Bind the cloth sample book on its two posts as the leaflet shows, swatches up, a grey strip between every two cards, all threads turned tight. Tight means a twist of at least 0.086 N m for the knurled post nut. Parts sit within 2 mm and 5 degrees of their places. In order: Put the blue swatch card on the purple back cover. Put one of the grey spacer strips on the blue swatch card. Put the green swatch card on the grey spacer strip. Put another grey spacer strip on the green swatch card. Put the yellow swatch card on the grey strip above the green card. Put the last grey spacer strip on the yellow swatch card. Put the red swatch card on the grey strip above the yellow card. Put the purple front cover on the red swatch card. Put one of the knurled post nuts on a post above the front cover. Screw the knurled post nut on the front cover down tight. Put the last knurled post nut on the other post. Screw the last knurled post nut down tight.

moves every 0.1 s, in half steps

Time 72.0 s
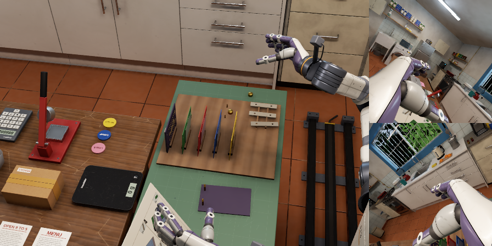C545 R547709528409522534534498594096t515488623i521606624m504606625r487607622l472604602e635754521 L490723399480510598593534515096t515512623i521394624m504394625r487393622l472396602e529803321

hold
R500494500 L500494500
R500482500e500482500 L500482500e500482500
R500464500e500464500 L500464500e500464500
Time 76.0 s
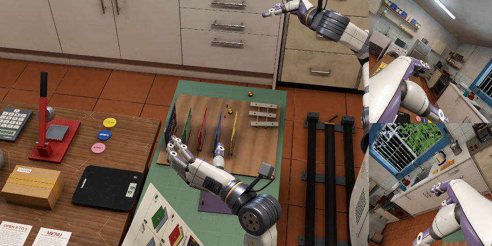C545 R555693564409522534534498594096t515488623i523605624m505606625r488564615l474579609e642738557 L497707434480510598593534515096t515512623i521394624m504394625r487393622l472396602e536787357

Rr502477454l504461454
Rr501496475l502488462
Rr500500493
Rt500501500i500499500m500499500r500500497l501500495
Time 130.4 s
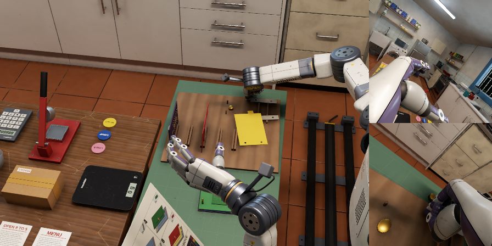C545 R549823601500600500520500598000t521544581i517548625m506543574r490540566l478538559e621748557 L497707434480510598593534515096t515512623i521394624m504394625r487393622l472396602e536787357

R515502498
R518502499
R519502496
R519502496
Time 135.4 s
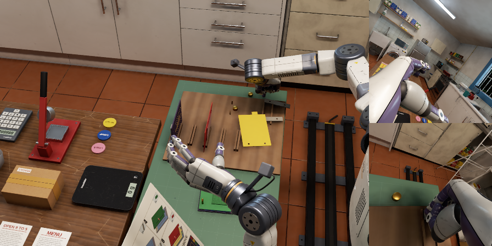C545 R563814598500600500566500575000t521544580i517549625m506543574r490540566l478538559e623746558 L497707434481510598593534515096t515512623i521394624m504394625r487393622l472396602e536787357

R496452500i500499500
R496470500
hold
R498496501
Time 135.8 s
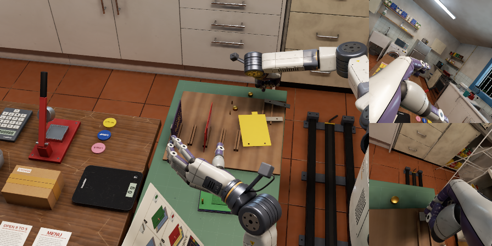C545 R562809598500600500566500575000t521544580i517548625m506543574r490540566l478538559e624744558 L497707434480511598593534515096t515512623i521394624m504394625r487393622l472396602e536787357

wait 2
Rt500500502i500503501
Rt499499515i498517504
Rt497483537i498535504
Rt495455541i498544500l500501500
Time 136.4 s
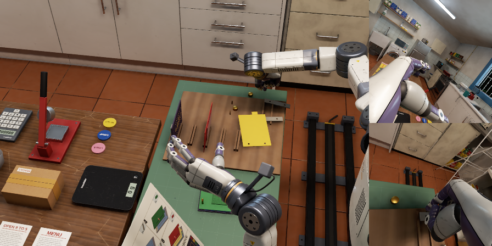C545 R562808598500600500566500575000t520543597i516564628m506543574r490540566l478538559e624744558 L497707434480510598593534515096t515512623i521394624m504394625r487393622l472396602e536787357

Rt496448527i500539496l501501500
Rt497461508i500526495
Rt499480498
hold
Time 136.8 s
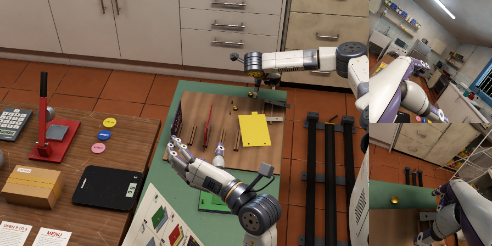C545 R562808598500600500566500575066t515492624i515603625m506543574r490540566l479539559e624744558 L497707434480510598593534515096t515512623i521394624m504394625r487393622l472396602e536787357

hold
hold
R498504497500494500500t500508501i500496501
R497510490500486500500t500516500i500489502
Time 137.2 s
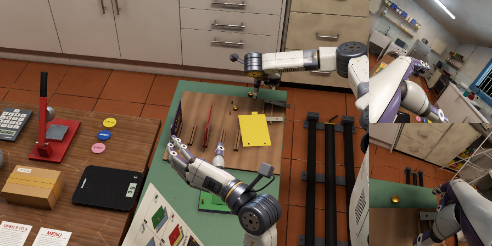C545 R562809597500600500564500577065t516492624i515603625m506543574r490540566l479539559e624744558 L497707434480511598593534515096t515512623i521394624m504394625r487393622l472396602e536787357

R493514485500470500500t500517497i500489501
R491518482500456500500t500514491i500487496
R491520482500446500500t500513484i500489491
R492518484498444501500t501510486i501486483
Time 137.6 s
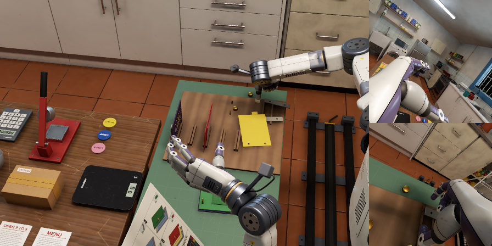C545 R560812594501600500541500591039t516511616i515587622m506543574r490540566l479539559e629741558 L497707434481510598593534515096t515512623i521394624m504394625r487393622l472396602e536787357

R494512487498456501500t501512491i501489486
R498508492498472501500t501510496i501490491
R498504497500488500500t500506499i501491498
Ri501495500
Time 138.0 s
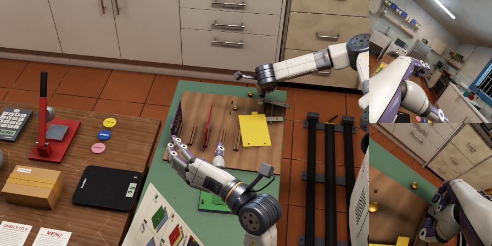C545 R559814592501600500520500598019t517523606i517571608m506543574r490540566l479539559e632737558 L497707434480510598593534515096t515512623i521394624m504394625r487393622l472396602e536787357

Ri501496500
hold
Rt500502500
R503500501499500503500t500500499i500498499r500500499
R510502501500500504500t500504499i500494498m500500497r500500497l500500498
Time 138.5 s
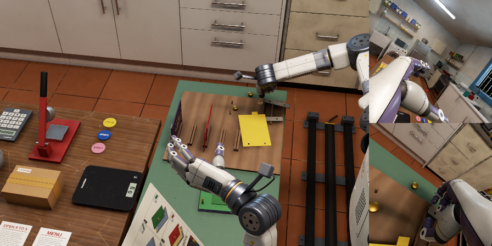C545 R559814592500600500520501598016t517524606i517569608m506543574r490540566l479539559e633737558 L497707434480511598593534515096t515512623i521394624m504394625r487393622l472396602e536787357

R524504504502500508500t500501500i500498500m500500499r500500499l501500500
R536508509503500512500i500502501m500500501r500500501l500500501
R547512512502502515500m500500502
R551516511503502517500
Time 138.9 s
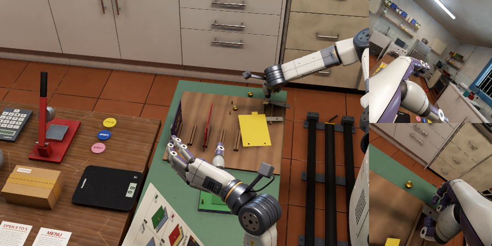C545 R566816594492600501520500598015t517526606i517568608m506543574r490540566l479539560e638730558 L497707434481510598593534515096t515512623i521394624m504394625r487393622l472396602e536787357

R546520510502502515500
R535528507502500511500
R521532504501500506500
R507532500
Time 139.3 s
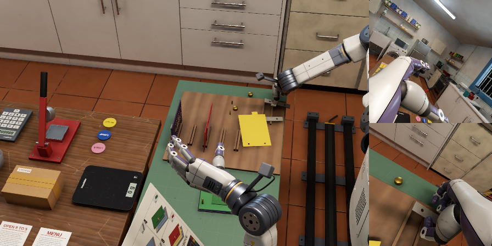C545 R573821595484599503521501598016t517525606i517569608m506543574r490540566l478539560e641724557 L497707434481510598593534515096t515512623i521394624m504394625r487393622l472396602e536787357

R500526500
R500520500
R500514500
R500508500
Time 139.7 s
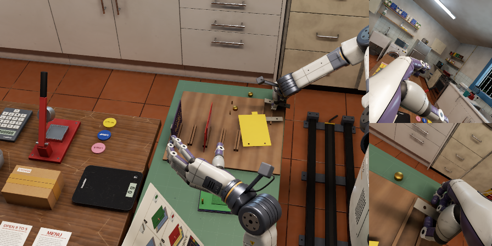C545 R573826595484599503521501598016t517525606i517569608m506543574r490540566l478539560e640727557 L497707434480511598593534515096t515512623i521394624m504394625r487393622l472396602e536787357

R500504500
hold
Rt501499501
hold
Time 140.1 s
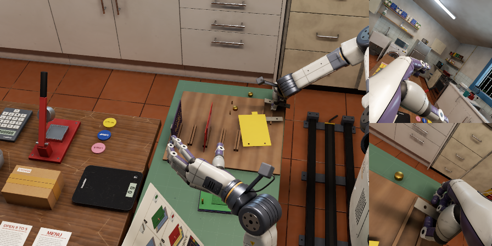C545 R573826595484599503521501598015t517526606i517569608m506543574r490540566l478539560e640727557 L497707434480510598593534515096t515512623i521394624m504394625r487393622l472396602e536787357

hold
hold
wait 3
Rt500504501i500495500
hold
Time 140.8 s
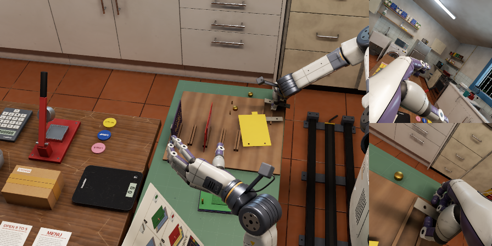C545 R573826595484599503521501598016t517525606i517569608m506543574r490540566l478539560e640727557 L497707434480510598593534515096t515512623i521394624m504394625r487393622l472396602e536787357

Rt500504500i500495500
Rt500503500i500500499
hold
Rt500498500i500498499
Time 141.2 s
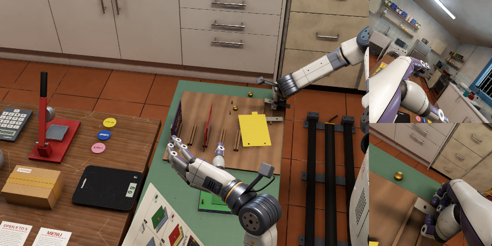C545 R573826595484599503521501598010t517530606i517567608m506543574r490540566l478539560e640727557 L497707434480510598593534515096t515512623i521394624m504394625r487393622l472396602e536787357

R500504500t500499500i501495499m500500499r500500499l501500499
Rt500501499i501493498m500500497r500500497l501500497
Rt500504499i501492497
Rm500500497r500500497
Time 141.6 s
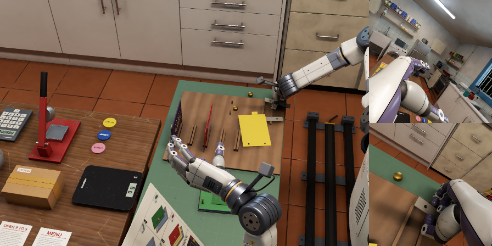C545 R573826596484599503521500598008t517531605i518565607m506543572r490540564l479539557e640727557 L497707435480511598593534515096t515512623i521394624m504394625r487393622l472396602e536787357

R498500497t500504499i501493497m500500497r500500497l501500497
R499496494t501503499m500500497
R497486495m500500497r500500497
R497472495m500500497r500500497l500500498
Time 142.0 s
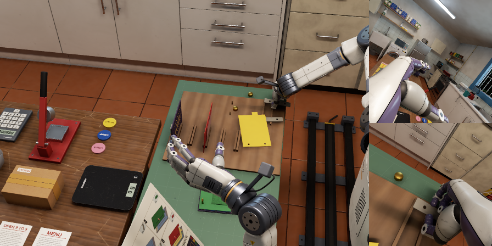C545 R573824595484599503521501598007t517530606i518562606m506543568r490540561l479539555e640726557 L497707434480511598593534515096t515512623i521394624m504394625r487393622l472396602e536787357

R491462485500494500500t501506498i501494499m500500497l500500498
R477460465502484499500m500500497r500501497l500500498
R458466439502474499500m500500497l500501498
R442478411502464496500m500501498
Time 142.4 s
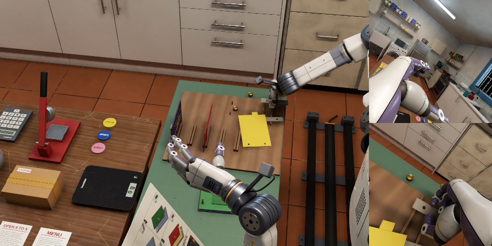C545 R567817586484599502508500600007t518530607i518562607m506543564r490540558l479540552e642723556 L497706434480510598593535515096t515512623i521394624m504394625r487393622l472396602e536787357

R429486391502456496500
R425488384504452495500m500501499r499501499l500501499
R427486387502452496500
R426484386502452496500
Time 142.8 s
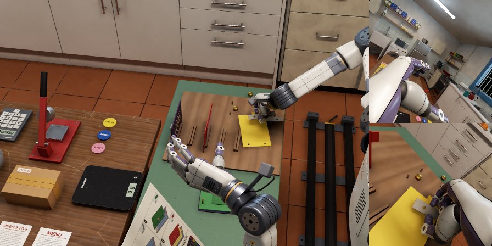C545 R554814565487599500478498598008t518530607i518562608m506545563r490541557l478541551e638729558 L497707434480510598593534515096t515512623i521394624m504394625r487393622l472396602e536787357

R425484384502452496500t501506496r500502499l500501500
R424484385502452496500
R425486384502452496500e441564498
R425488384502452496500e431562495
